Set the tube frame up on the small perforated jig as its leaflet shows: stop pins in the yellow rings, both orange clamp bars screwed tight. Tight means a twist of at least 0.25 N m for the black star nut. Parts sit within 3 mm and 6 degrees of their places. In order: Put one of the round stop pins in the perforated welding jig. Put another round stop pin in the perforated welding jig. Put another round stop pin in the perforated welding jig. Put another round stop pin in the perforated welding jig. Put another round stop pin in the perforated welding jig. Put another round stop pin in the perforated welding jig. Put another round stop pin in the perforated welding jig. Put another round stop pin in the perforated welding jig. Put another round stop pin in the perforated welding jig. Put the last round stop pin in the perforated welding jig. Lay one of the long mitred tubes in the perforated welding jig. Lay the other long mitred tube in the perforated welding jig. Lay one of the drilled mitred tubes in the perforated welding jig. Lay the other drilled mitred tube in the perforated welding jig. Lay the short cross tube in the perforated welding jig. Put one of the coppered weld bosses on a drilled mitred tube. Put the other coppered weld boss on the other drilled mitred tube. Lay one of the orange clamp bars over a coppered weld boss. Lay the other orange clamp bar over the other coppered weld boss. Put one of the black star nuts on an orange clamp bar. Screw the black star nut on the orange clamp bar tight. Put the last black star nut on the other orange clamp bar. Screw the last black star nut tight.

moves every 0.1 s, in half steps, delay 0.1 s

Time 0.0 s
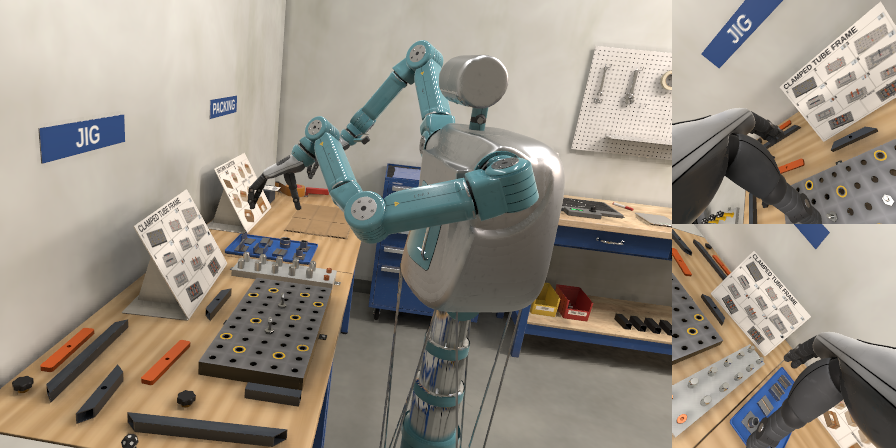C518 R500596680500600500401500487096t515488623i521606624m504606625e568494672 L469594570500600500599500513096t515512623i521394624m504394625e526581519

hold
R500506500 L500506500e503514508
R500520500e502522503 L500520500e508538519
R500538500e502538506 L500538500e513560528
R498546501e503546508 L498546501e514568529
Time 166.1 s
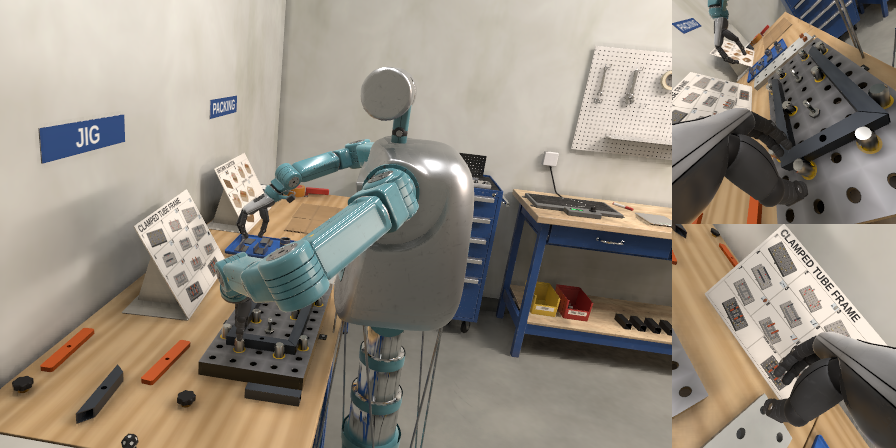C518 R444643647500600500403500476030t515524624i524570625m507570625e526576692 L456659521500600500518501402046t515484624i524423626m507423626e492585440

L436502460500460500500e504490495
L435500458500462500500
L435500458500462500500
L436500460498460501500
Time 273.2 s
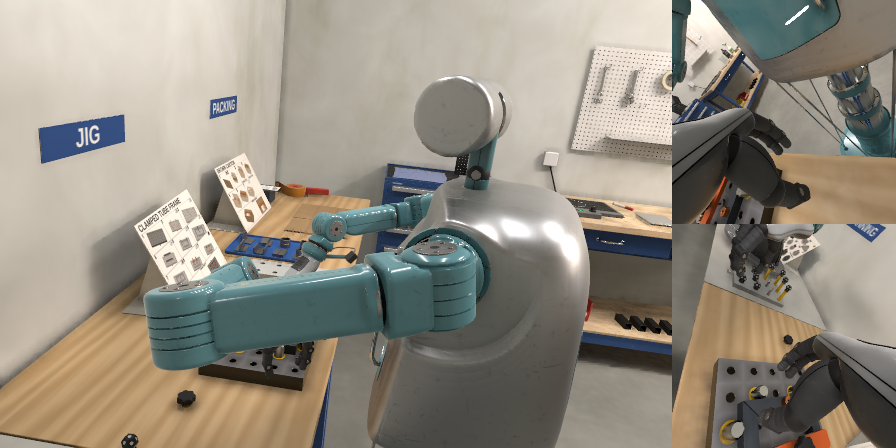C518 R489647526501600500428500430056t515512624i524582625m506583625e567591579 L490644465500600500418500442053t516488625i524420625m506419625e466579385

R418526428501516502500
R417526429501518502500
R417528429500518503500
R418528428500516503500e424524429
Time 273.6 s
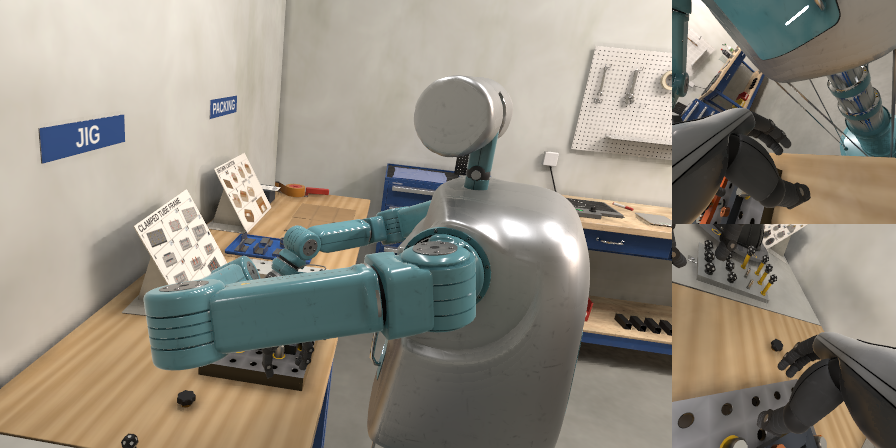C518 R470653510501600500419501441059t515510624i524584625m506584625e549600568 L490644465500600500418500442053t516488625i524420625m506419625e466579385

R420528430501516502500
R418526431501516502500
R417526429500516503500
R418526431500516503500
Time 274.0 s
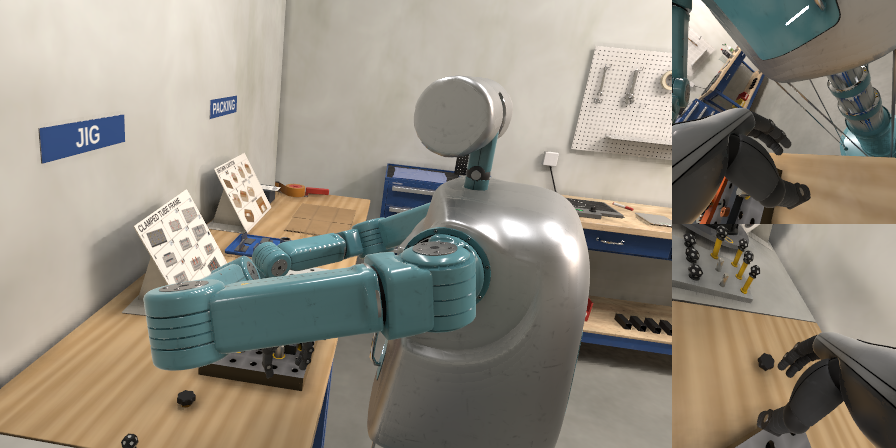C518 R452659495501600500413501451059t515510624i524584625m506584625e533604552 L490644465500600500418500442053t516488625i524420625m506419625e466579385

R428528438501516502500
R441530449501512502500
R463536470500508503500
R483538487
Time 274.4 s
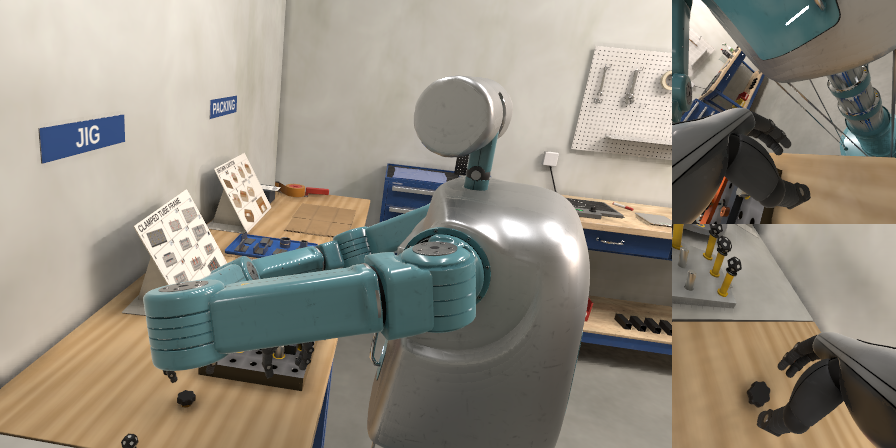C518 R440665483501600500409501459059t515510624i524584625m506584625e522605531 L490644465500600500418500442053t516488625i524420625m506419625e466579385

R496526498
R498510501
hold
hold
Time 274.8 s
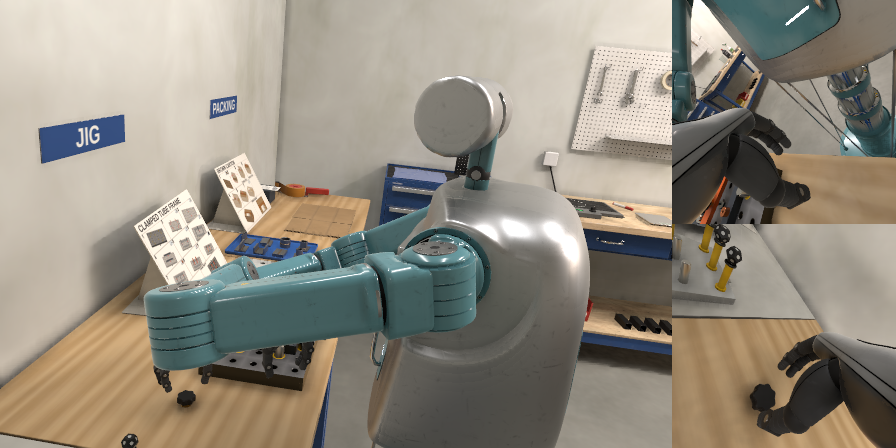C518 R437670482500600500408500460059t515510624i524584625m506584625e521606526 L490644465500600501418500442053t516488625i524420625m506419625e466579385

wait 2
R500510500t500505500i500496500m500495500
R500522500t500506500i500497501m500498500
R502532499t500503500e496498488
R502534499t500501500i500499500m500499500e493492487
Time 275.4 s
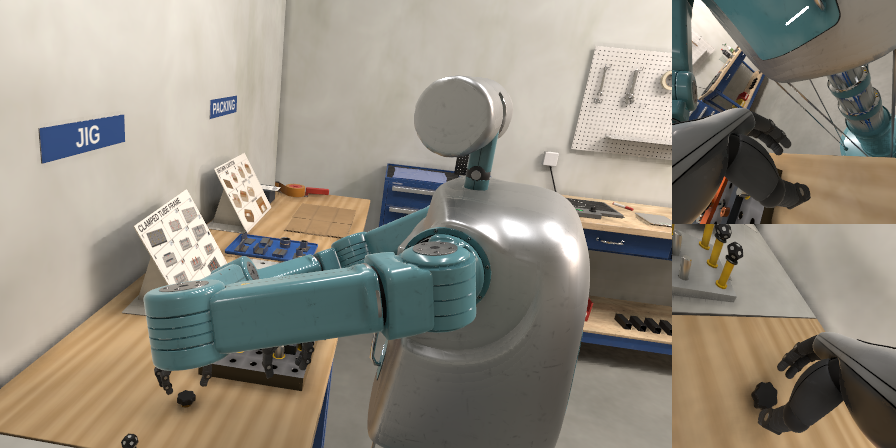C518 R437672482500600500408500460053t515513624i524581625m506582625e521607525 L490644465500600501418500442053t516488625i524420625m506419625e466579385

R500528500t500505500i500497500m500497500e493494487
R501520502t500501500i500499500m501500500e494500492
R500512503t500505500i500498500m500498500
Rt500498500i500501500m500499500
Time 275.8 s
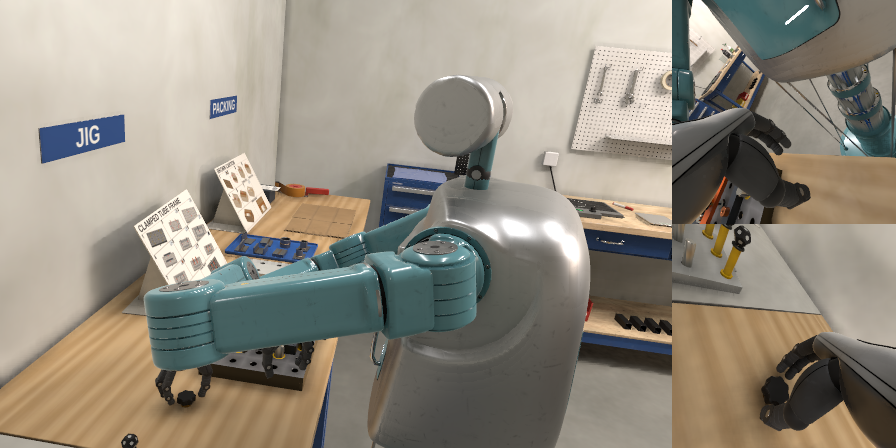C518 R438678482500600500408500460048t515516624i524579626m506580625e520606522 L490644465500600501418500442053t516488625i524420625m506419625e466579385

Ri500501500
Ri500501500
Rt500502500i500497500m500497500
Rt500505500i500495500m500495500
Ri500495500m500495500
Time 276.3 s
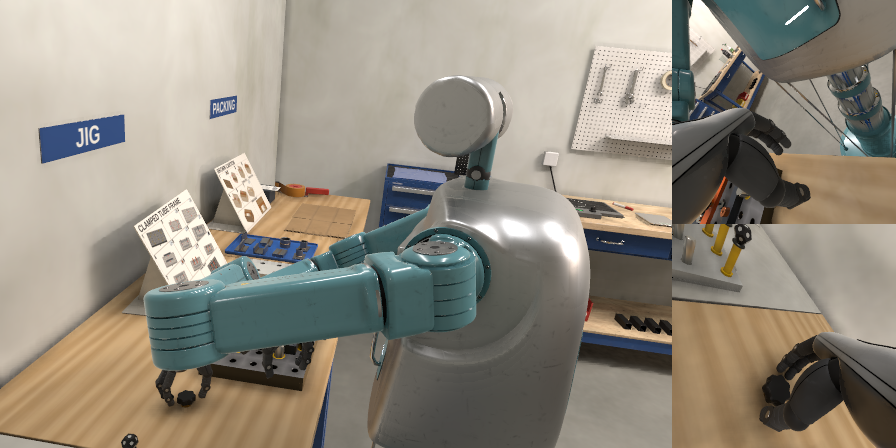C518 R437679482500600500408500460048t515515624i524579626m506579625e520606522 L490644465500600501418500442053t516488625i524420625m506419625e466579385

Rt500504500i500495500m500495500
Rt500504500i500495500m500495500
Ri500495500m500495500
Rt500504500i500494500m500495500
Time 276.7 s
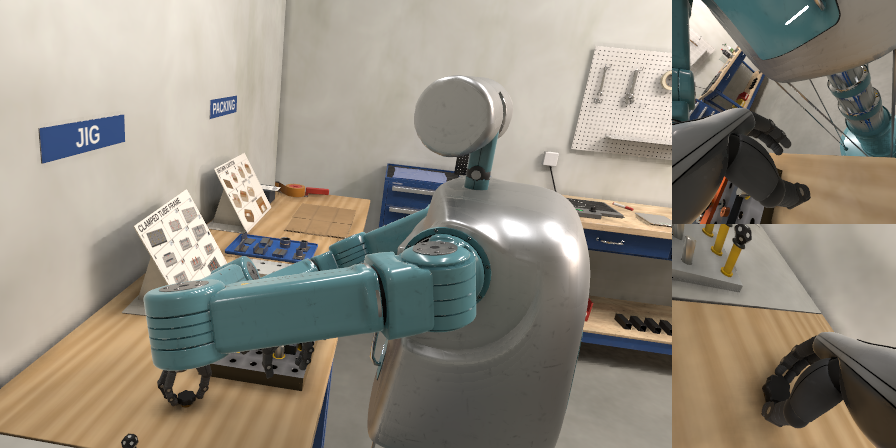C518 R437679482500600500408500460037t515521624i524572626m506572625e520606522 L490644465500600501418500442053t516488625i524420625m506419625e466579385

Rt500501500i500499500m500499500
Rt500506499i500498499m500499499
Rt501511498i499497499m500497499
R500494500t501511498i499496499m500496499
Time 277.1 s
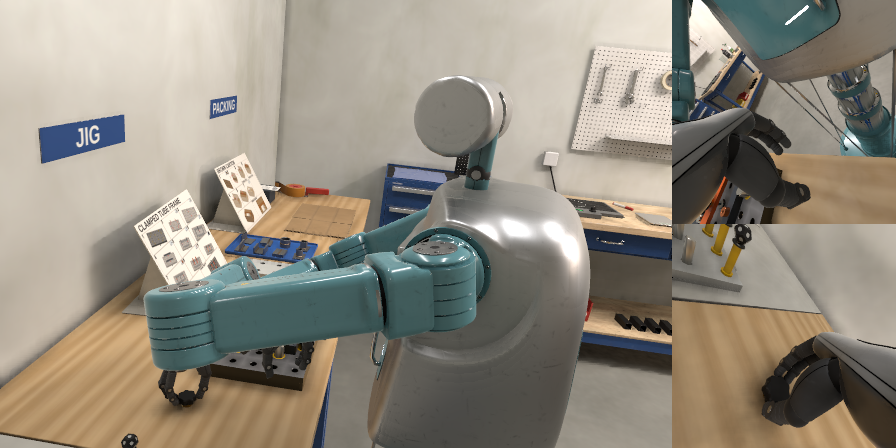C518 R438679482500600500408500460034t515521624i524570625m506571625e520606522 L490644465500600501418500442053t516488625i524420625m506419625e466579385

R500470500t501511498i499494499m500494498
R500440500
R500416500
R500402507
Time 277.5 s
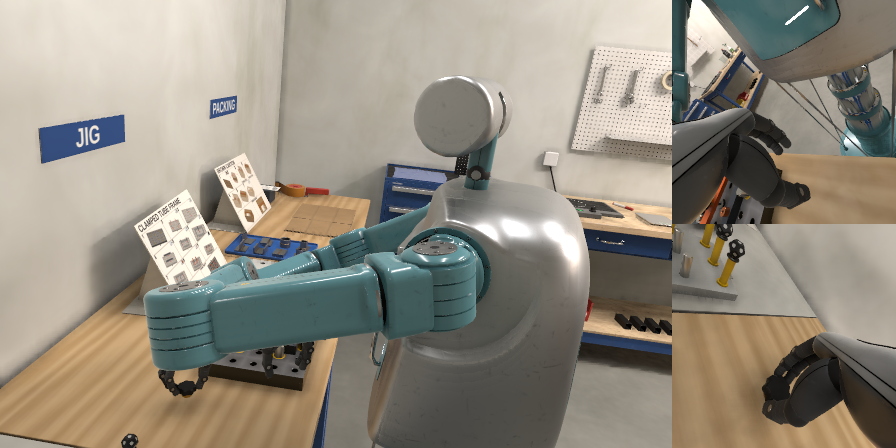C518 R438670482499600500408500460033t515522624i524570625m506570625e520604526 L490644465500600501418500442053t516488625i524420625m506419625e466579385

R503414532499502498500
R505436561498504497500
R507464589496506498500e520478569
R510482606496506498500
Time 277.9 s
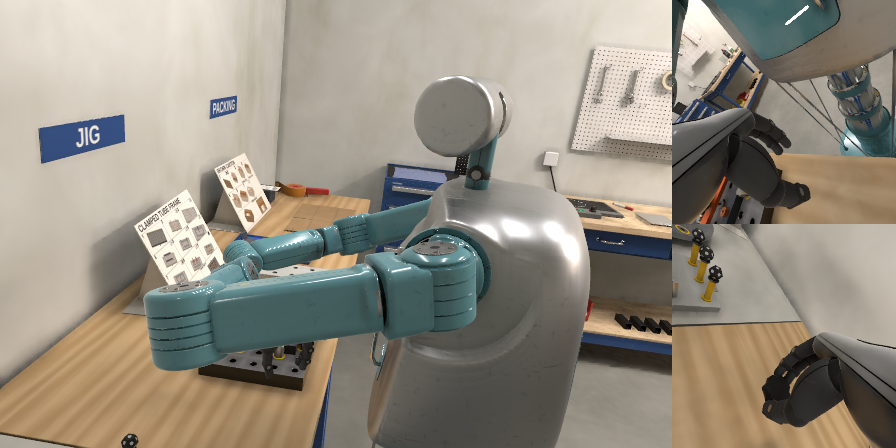C518 R438654491500600499407500462033t515522624i524570625m506570625e521598538 L490644465500600501418500442053t516488625i524420625m506419625e466579385

R516494614496508498500
R523498614496512498500
R531500611497514500500
R539498608500516500500
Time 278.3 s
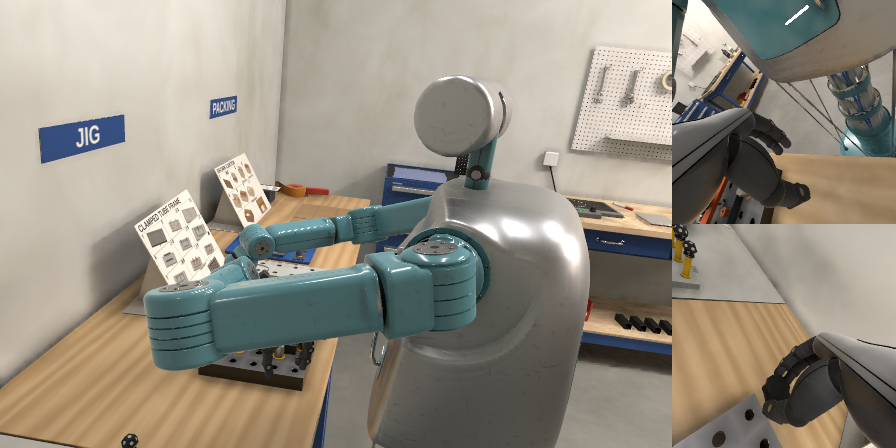C518 R441653512501600497405500468033t515522624i524570625m506570625e529596553 L490644465500600501418500442053t516488625i524420625m506419625e466579385

R545496606503518500500
R549494605503520500500e565486562
R551494604503520500500e567482558
R552492603503518500500e568484550
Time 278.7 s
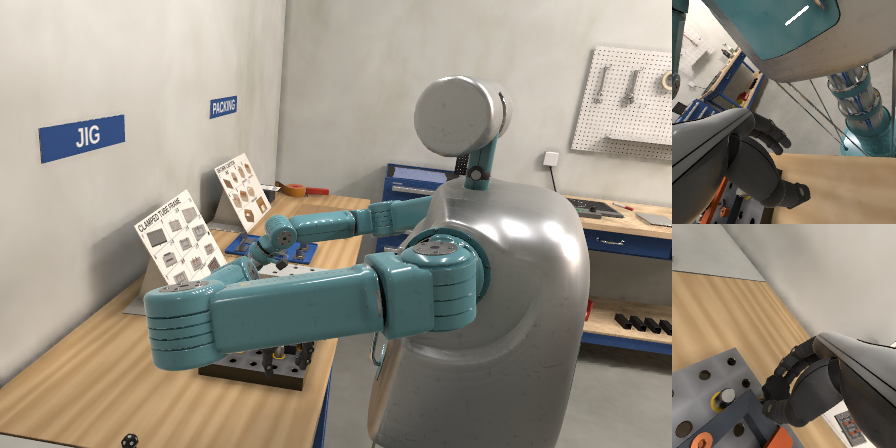C518 R451652535500600497402499480033t515522624i524570625m506570625e542595566 L490644465500600501418500442053t516488625i524420625m506419625e466579385

R551494601501518502500e568484542
R551494601501518502500
R552492603502516499500
R552492603502516499500
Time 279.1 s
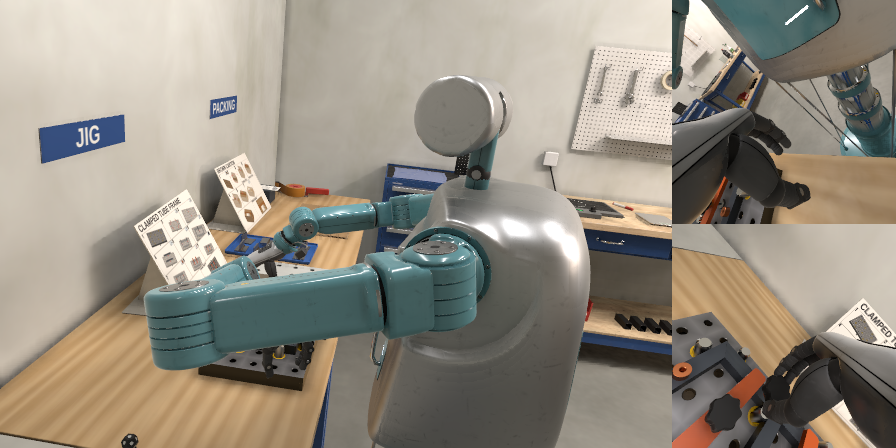C518 R463650559498600499400498496033t515522624i524570625m506570625e556592576 L490644465500600501418500442053t516488625i524420625m506419625e466579385

R550492600500518497500
R549494595500518497500
R540508579500514497500
R531526559500510497500
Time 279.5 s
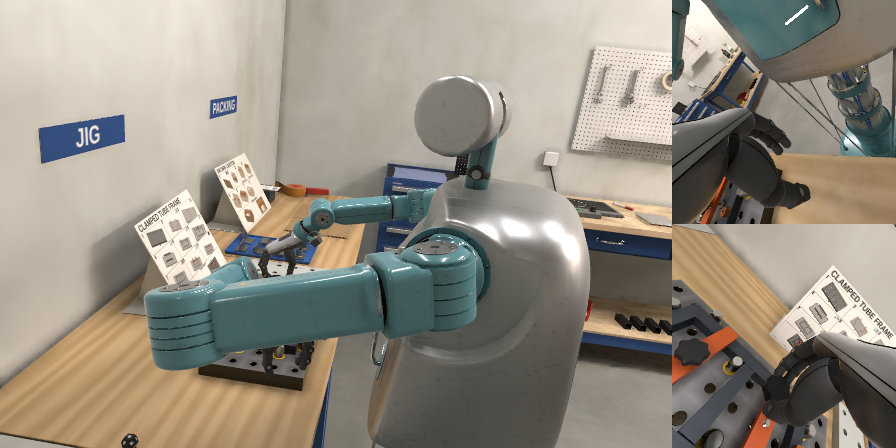C518 R474649580499600500400499508033t515522624i524570625m506570625e568588581 L490644465500600501418500442053t516488625i524420625m506419625e466579385

R515540531
R505542511502502499500
R500530500
hold
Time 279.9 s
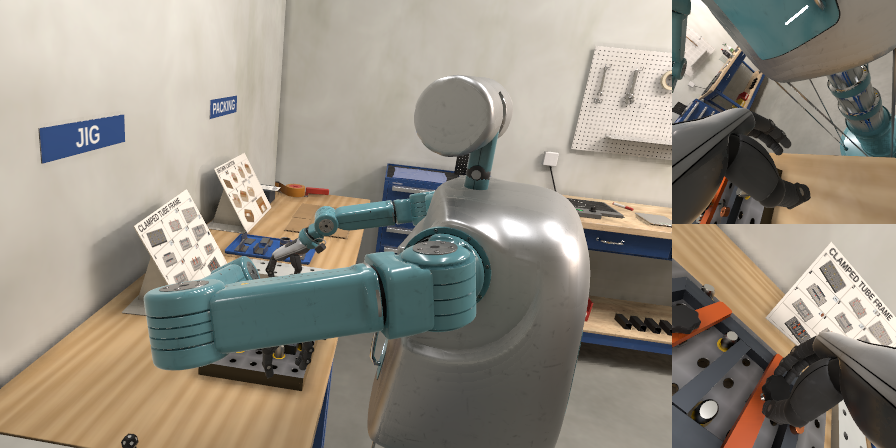C518 R477657586501600500401501511033t515522624i524570625m506570625e570589581 L490644465500600501418500442053t516488625i524420625m506419625e466579385

hold
hold
R500500500500500503500
R500502500501500504500
R501506502501500504500
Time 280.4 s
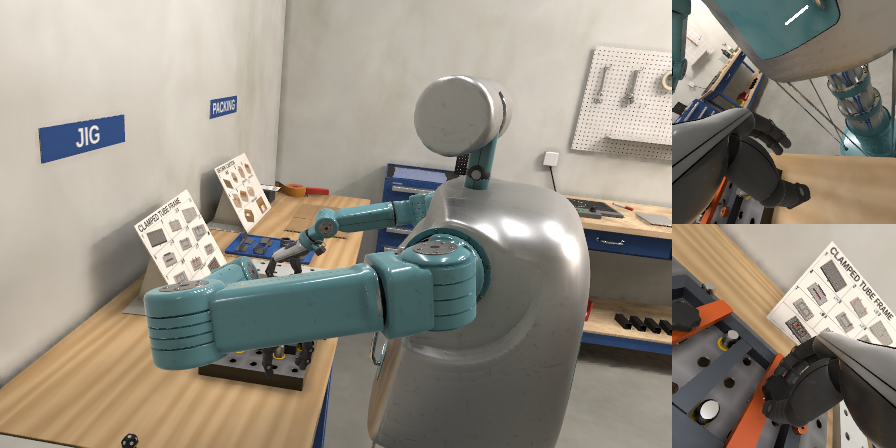C518 R476657586499600500401499511033t515522624i524570625m506570625e570590581 L490644465500600501418500442053t516488625i524420625m506419625e466579385

R500508500
R500510500
R500512500
R500512500
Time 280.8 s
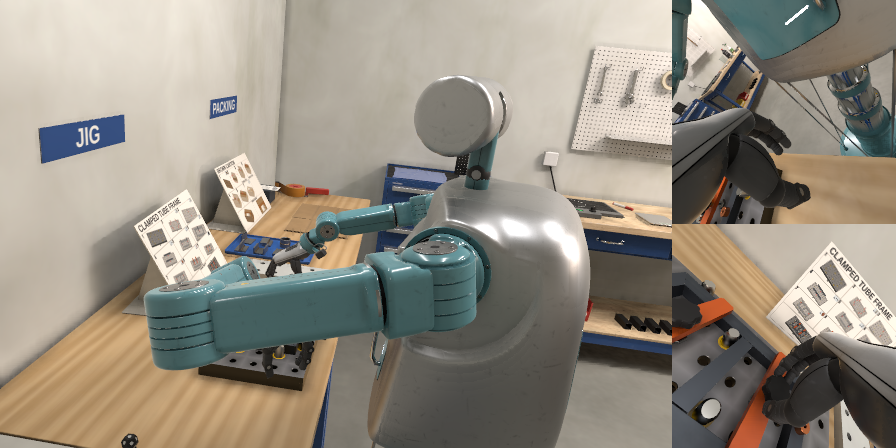C518 R477659586498600500401498511033t515522624i524570625m506570625e571591580 L490644465500600501418500442053t516488625i524420625m506419625e466579385

R500500500
hold
hold
hold
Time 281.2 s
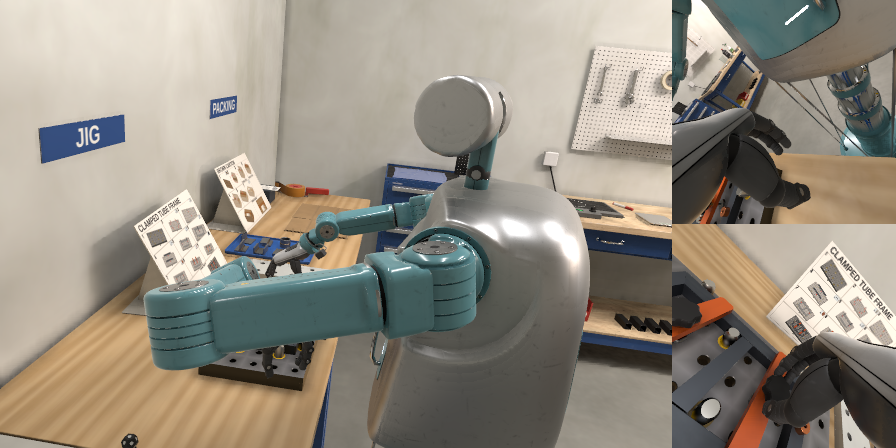C518 R476659586498600500401498511033t515522624i524570625m506570625e571591580 L490644465500600501418500442053t516488625i524420625m506419625e466579385

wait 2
R500502497499530498500e505520494
R500502497499562498500e505544484
R499502498500578500500e500558473
R500502500501592502500
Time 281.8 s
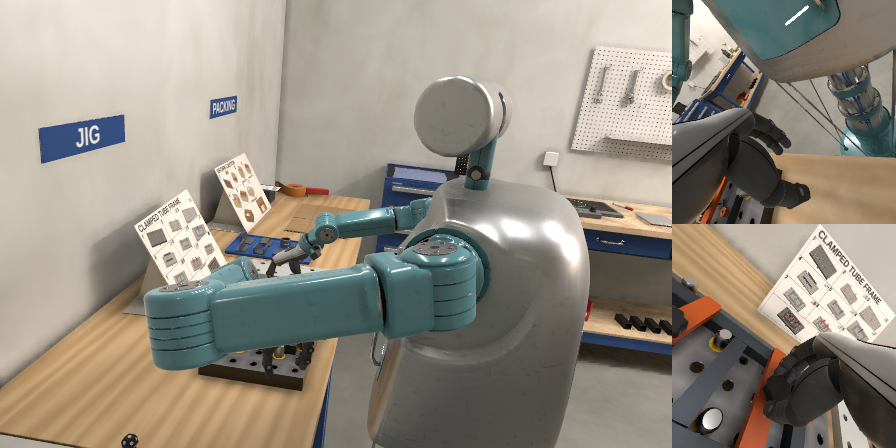C518 R476659586499600500405499532033t514522624i524570625m506570625e571595579 L490644465500600501418500442053t516488625i524420625m506419625e466579385

R500500500501600502500
R500500500501568502500
hold
R502500499502506499500
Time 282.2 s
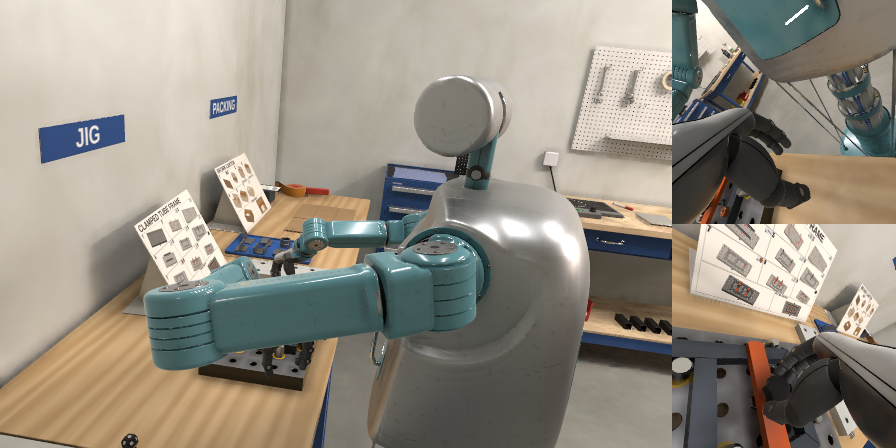C518 R476659586498600501438498578033t514522624i524570625m506570625e565604573 L490644465500600501418500442053t516488625i524420625m506419625e466579385

hold
R500500500
hold
R500496500
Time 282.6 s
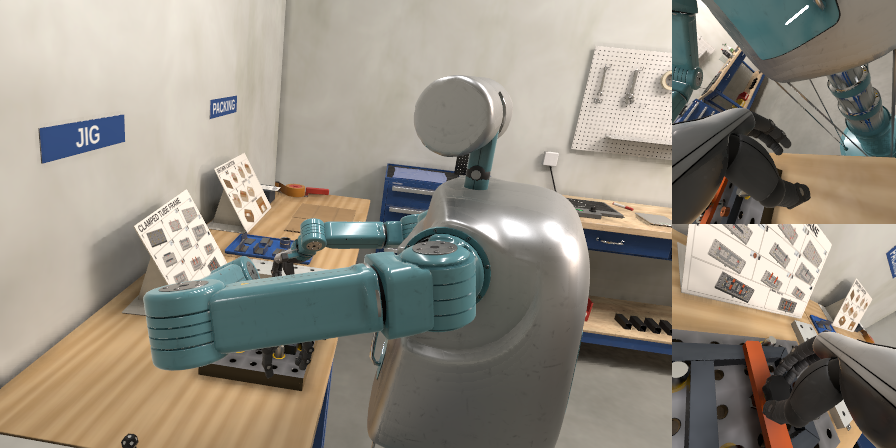C518 R476659586499600502442498581033t515522624i524570626m506570625e565605572 L490644465500600501418500442053t516488625i524420625m506419625e466579385

R500494500
R500494500
hold
R500494500
R500500500
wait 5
Rt502508498i499496499m500496499
Rt500502500i500499500m500499500
Rt500499500i500501500m500501500
Rt500499500i500501500m500501500
Rt500498500i500502500m500502500
Rt500498500i500503500m500503500
Rt500495500i500506500m500505500
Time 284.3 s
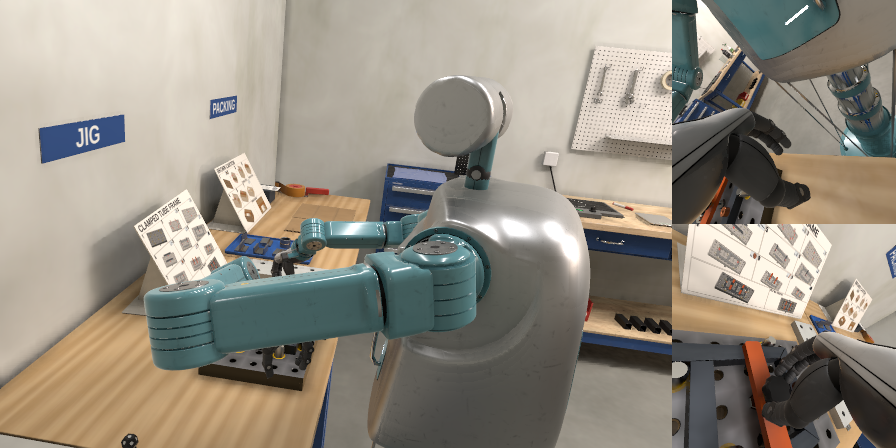C518 R476659586499600502442498581038t514520624i524572626m506573625e565605572 L490644465500600501418500442053t516488625i524420625m506419625e466579385

Rt500497500
hold
hold
R498500494500496500500t501500500
R489500468497486500500
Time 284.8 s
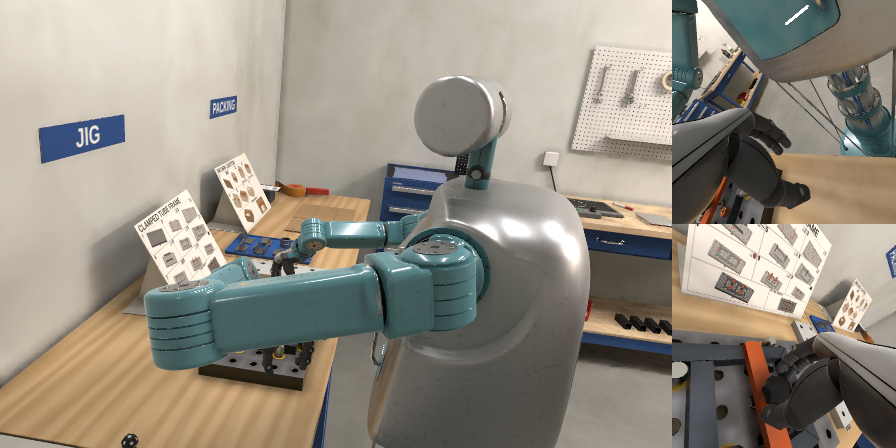C518 R476659586499600502442498581046t514517624i524578626m506577625e565605572 L490644465500600501418500442053t516488625i524420625m506419625e466579385

R486500456496478498500
R505500486498474497500
R530500525499472498500
R549500551499472498500m500496499
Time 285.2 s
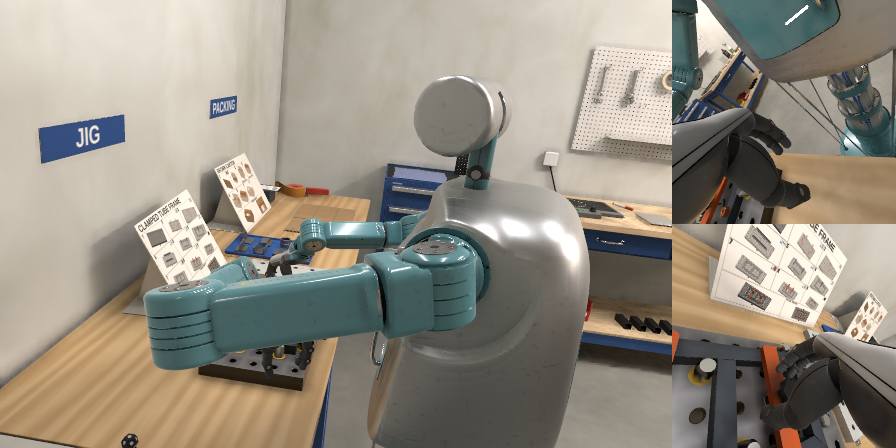C518 R475659581500600500431500573047t515517624i524578626m507581626e565604572 L490644465500600501418500442053t516488625i524420625m506419625e466579385

R546500553500472500500m499494499
R505502548500472500500i499496499
R463500534500472500500i499495499m500499500
R454500494500472500500m500501500
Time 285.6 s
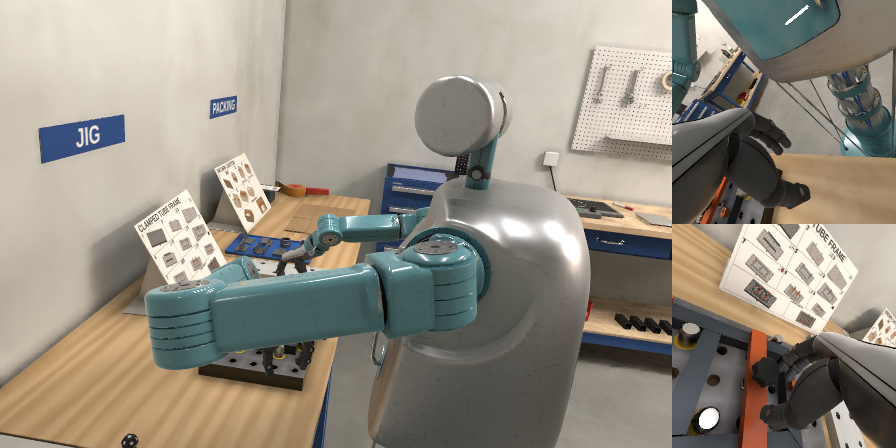C518 R481659591500600500418500557046t515517624i524578626m506576625e574599577 L490644465500600501418500442053t516488625i524420625m506419625e466579385

R467500457500472500500
R472498441500472500500
R477498438498472501500i500501500
R510500453500472500500t504505500
